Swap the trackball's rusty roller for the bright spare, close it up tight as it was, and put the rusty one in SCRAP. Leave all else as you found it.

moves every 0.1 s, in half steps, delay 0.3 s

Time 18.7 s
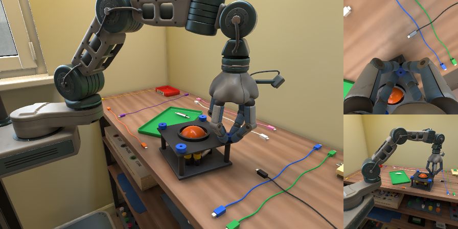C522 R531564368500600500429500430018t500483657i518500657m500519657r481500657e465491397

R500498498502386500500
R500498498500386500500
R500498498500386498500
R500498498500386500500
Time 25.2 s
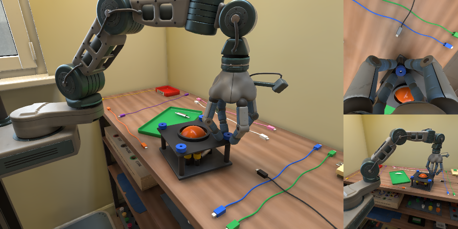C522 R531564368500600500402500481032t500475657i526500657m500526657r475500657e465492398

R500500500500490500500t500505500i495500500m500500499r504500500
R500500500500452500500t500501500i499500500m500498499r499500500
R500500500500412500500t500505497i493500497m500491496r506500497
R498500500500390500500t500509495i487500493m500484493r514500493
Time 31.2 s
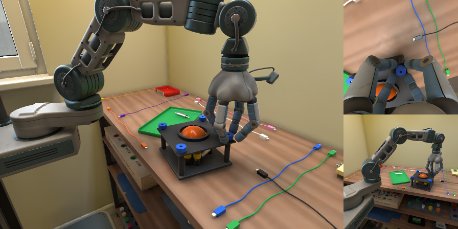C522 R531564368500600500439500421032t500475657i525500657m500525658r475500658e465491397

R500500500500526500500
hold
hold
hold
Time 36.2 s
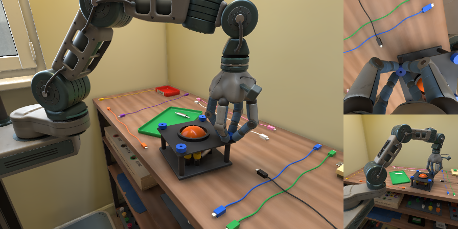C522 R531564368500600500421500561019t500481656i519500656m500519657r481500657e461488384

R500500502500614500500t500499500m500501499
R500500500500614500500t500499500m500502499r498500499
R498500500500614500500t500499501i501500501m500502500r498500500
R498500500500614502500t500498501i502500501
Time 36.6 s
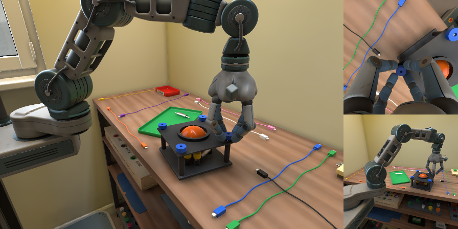C522 R531563368500600500463500593026t500477656i523500657m500523658r477500658e461488386

R500500500500616502500
R500500500500616500500
R500500500500614500500t500499500m500501500
R500500500500614500500
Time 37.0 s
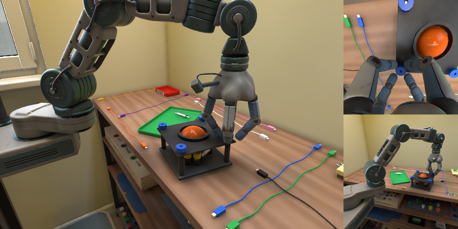C522 R531563368501600500534500594029t500476657i524500657m500524657r475500657e462487389

R500502500500614500500
R500500500500614500500
R500498500500614500500
R500498500500614500500
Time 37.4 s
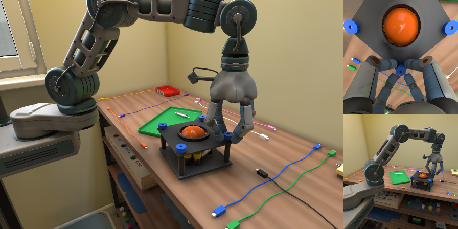C522 R531563368500600500593500537031t500475657i525500657m500525657r475500657e463488391

R500500500500614500500
R500500500500614500500
R500500500500614500500
R500500500500614500500
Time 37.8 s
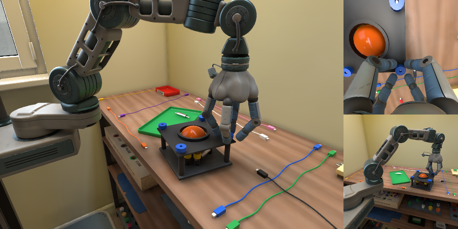C522 R531563368500600500585500447032t500475657i525500657m500526657r475500657e464489393

R500500500500614500500
R500500500500614500500
R500500500500614500500
R500500500500614500500
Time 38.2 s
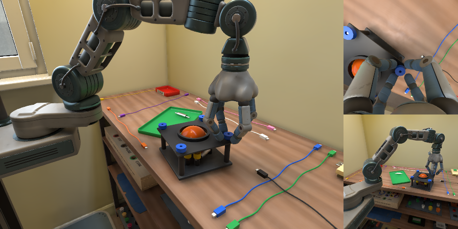C522 R531563368500600500518500402032t500475657i525500657m500526657r475500657e464490395

R500500500500614500500
R498500500500614500500
R500500502500608500500
R500500502500568500500
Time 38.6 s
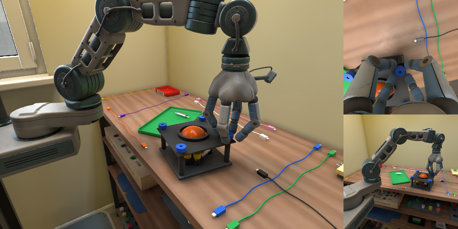C522 R531563368500600500439500421032t500475657i525500657m500526657r475500657e465491397

R500500500500526500500
hold
hold
Rt500504500i495500500m500495500r505500500
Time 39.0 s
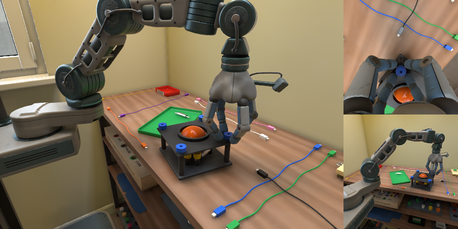C522 R531564368500600500402500479032t500475657i525500657m500526657r475500657e465492398

hold
R500500500500498500500t500504500i495500500r505500500
R500500500500490500500t500505500i495500500m500495500r505500500
R500500500500452500500i495500500m500495500r505500500
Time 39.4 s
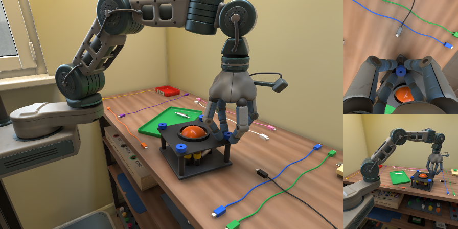C522 R531564368500600500402500481028t500477657i523500658m500523657r477500658e465492398

R500500500500412500500t500505500i499500500m500501500r500500499
R500500500500390500500t500502498i494500497m500495497r506500497
R500500500500386500500t500507496i487500493m500488494r514500493
R500500498500386500500t500510494i481500489m500481490r520500490
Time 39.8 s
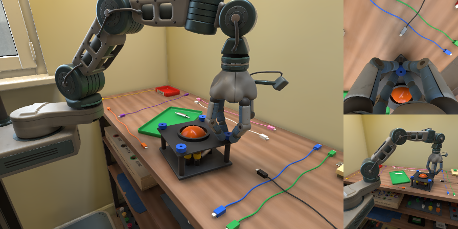C522 R531563368500600500409500459020t500481658i519500659m500520658r480500659e465492398

R500498498500386500500t500511495i481500490
R500498498500386500500
R500498498500386500500t500510495
R500498498500386500500
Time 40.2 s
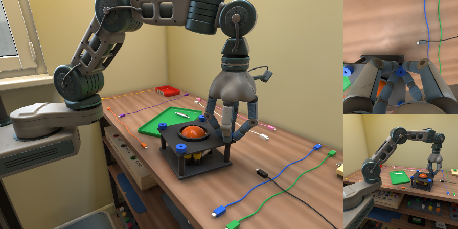C522 R531564368500600500468500405018t500482657i518500657m500519657r481500657e465491397

R500498498502386500500
R502498498502384500500
R502498498500384500500
R502498498500386498500
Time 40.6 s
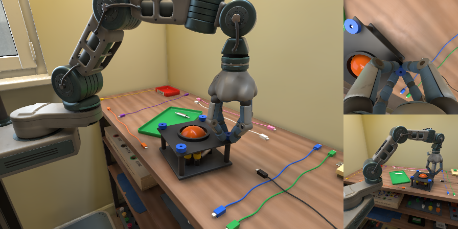C522 R531564368500600500549500413018t500482657i518500657m500519657r481500657e464489395

R502498498500386498500
R502498498500386500500
R502498498500386500500
R502498500500386500500
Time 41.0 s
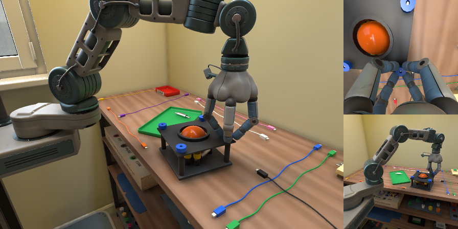C522 R530564368500600500598500478018t500482657i518500657m500519657r481500657e464488393

R502498500500386500500
R502498500500386500500
R502498500500386500500
R502498500500384500500
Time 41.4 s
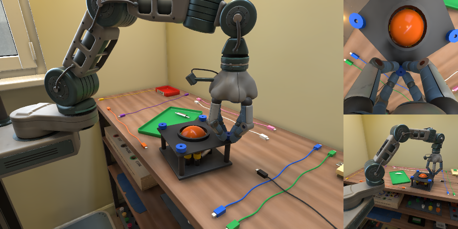C522 R530564368500600500582500558018t500482657i518500657m500519657r481500657e463488390

R502498500502384500500
R502498500502386500500
R502498500500386498500
R502498500500386498500
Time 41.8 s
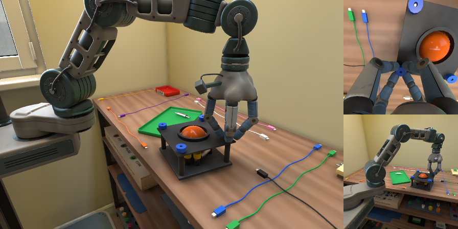C522 R530563368499600500512500599018t500482657i518500657m500519657r482500657e462488388

R500498500500394500500
R500498500500432500500
R500498500500474500500
hold
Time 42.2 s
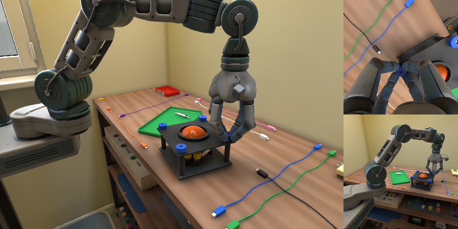C522 R531563368500600500435500576018t500482656i518500657m500519657r481500657e461488385

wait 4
R500496500
hold
hold
Rt500505497i490500495m500491496r510500495
R500496500500508500500t500499500i499500500m500499500r499500500
R500496500500546500500t500498500i502500500m500502500r498500500e497498496
R500498500500588500500t500496500i504500500m500504500r496500500
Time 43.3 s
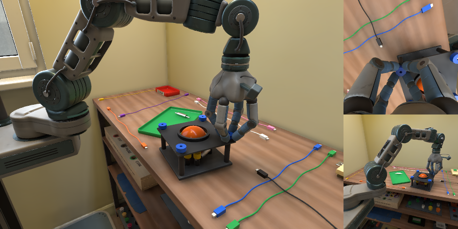C522 R531563368500600500421500561018t500482656i518500657m500519657r481500657e461488385

R500500500500610500500t500495500i506500499m500505499r495500499
R500502502500614500500m500505499r495500499
R500500502500614500500t500497501m500502500r497500500
R500500500500614500500
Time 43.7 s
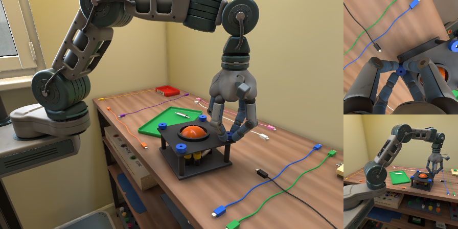C522 R531563368500600500444500583024t500480657i521500658m500522658r478500658e461488385

R500500500500614500500
R500500500500614500500
R498500500500616500500r501500500
R498500500500616502500
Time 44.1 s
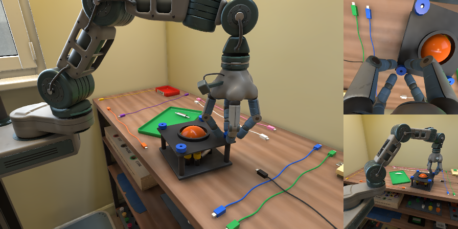C522 R531563368500600500524500597032t500475657i525500657m500526657r474500657e462487387

R500500502500614502500
R500500500500614500500
R500500500500614500500
R500500500500614500500
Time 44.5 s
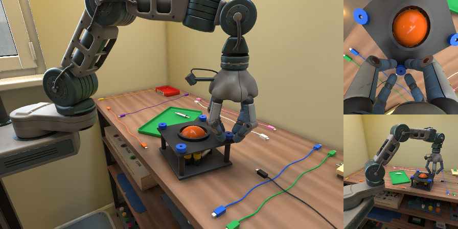C522 R531563368500600500589500546032t500475658i526500657m500526657r474500657e463487390

R500500500500614500500
R500500500500614500500
R500500500500614500500
R500500500500614500500
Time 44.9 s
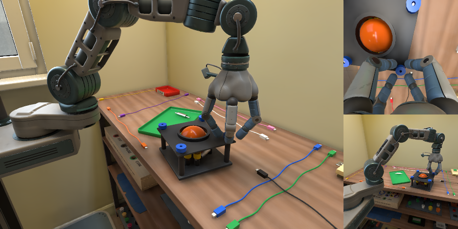C522 R531563368500600500594500466032t500475658i526500657m500526657r475500657e463488392

R500500500500614500500
R500500500500614500500
R500500500500614500500
R500498500500614500500
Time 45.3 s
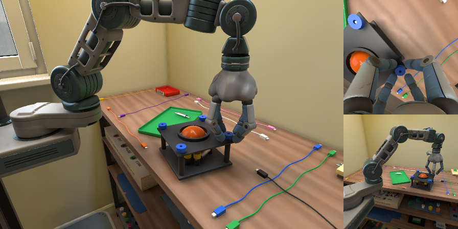C522 R531563368500600500538500407032t500475658i526500657m500526657r475500657e464489394

R500500500500614500500
R500500500500614500500
R500500502500614500500
R498500500500608500500
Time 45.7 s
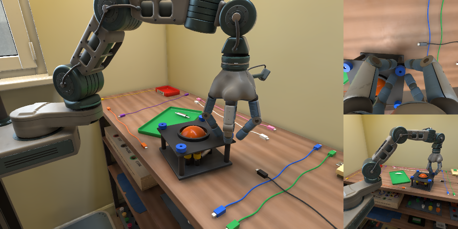C522 R531563368500600500457500410032t500475658i526500657m500526657r475500657e465490396

R500500500500568500500
R500500500500526500500
hold
hold
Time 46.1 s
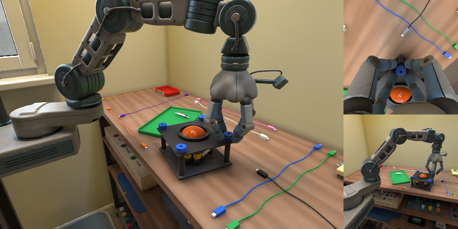C522 R531563368500600500405500470032t500475658i526500657m500526657r475500657e465491397

Rt500505500i496500500m500496500r505500500
hold
R500498500500498500500t500505500i496500500m500495500r505500500
R500498500500490500500t500505500i496500500m500495500r505500500
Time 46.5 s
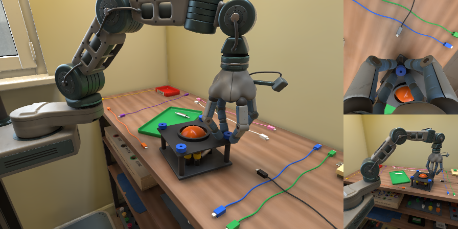C522 R531563368500600500402500482032t500475658i526500657m500526657r475500657e465491398

R500500500500452500500t500505500i496500500m500495500r505500500
R500500500500412500500t500500499i496500500m500501500r500500499
R500500500500390500500t500504498i496500498m500495498r505500497
R500502498500386500500t500508496i490500495m500488494r512500494
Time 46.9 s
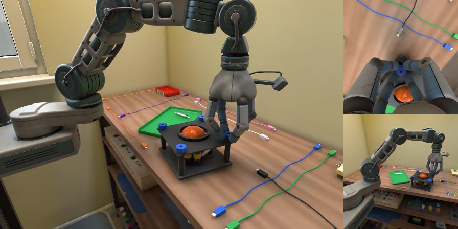C522 R531563368500600500403500475021t500481658i521500657m500521658r480500658e465491398

R500500500500386500500t500513494i484500492m500481491r519500491
R500500498500386500500t500513494i484500491m500481490r520500490
R500498498500386500500
R500498498500386500500
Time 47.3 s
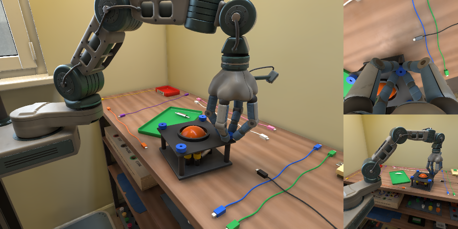C522 R531563368500600500449500414019t500482657i519500657m500520657r481500657e465490396

R502498498500386500500
R502498498500386500500
R502498498500384498500
R502498498500384498500
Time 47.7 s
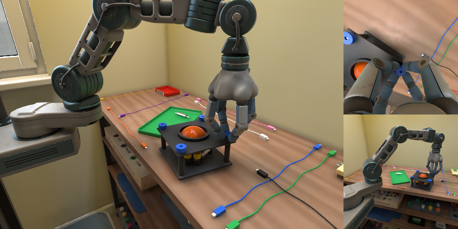C522 R531563368500600500530500405018t500482657i518500656m500519657r481500657e464489395

R502498498500386500500
R502498500500386500500
R502498500500386500500
R502498500500386500500
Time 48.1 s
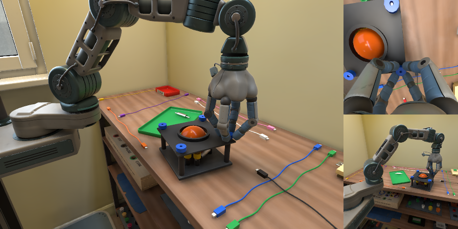C522 R530563368500600500586500450018t500482657i519500656m500519657r481500657e463488393

R502498500500386500500
R502498500502384500500
R502498500500384500500
R502498500500386500500
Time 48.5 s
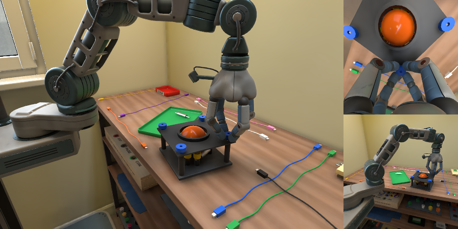C522 R530563368500600500592500539018t500482657i519500656m500519657r482500657e463487391

R502498500500386500500
R500500500500386500500
R500500500500386500500
R500500500500386500500
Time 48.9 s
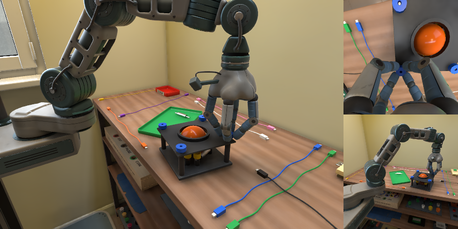C522 R531563368500600500532500595018t500482657i519500656m500519657r482500657e462487388

R500500500502386500500
R500500500502394500500
R500496500500432500500
R500494500500474500500
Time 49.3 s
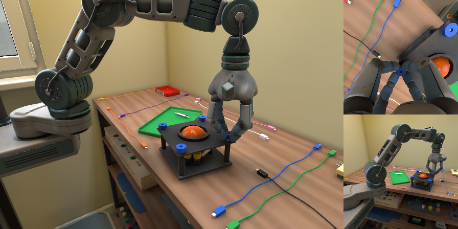C522 R531563368500600500451500587018t500482657i519500656m500519657r482500657e462488386

R500494502
hold
hold
R500500500
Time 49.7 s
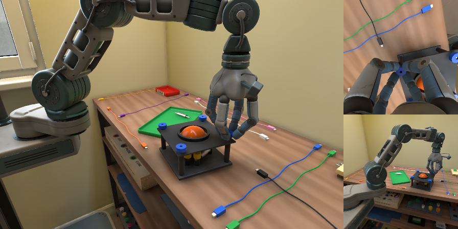C522 R531562368500600500420500561018t500482657i519500656m500519657r482500657e461488384

hold
hold
hold
R500502500
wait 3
R498488500
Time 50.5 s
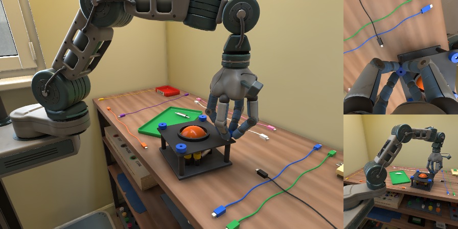C522 R531562368500600500421500561018t500482657i519500656m500519657r482500657e461488384

R497480496500508500500
R492480487500532498500
R484488479500558500500
R479492473500572500500
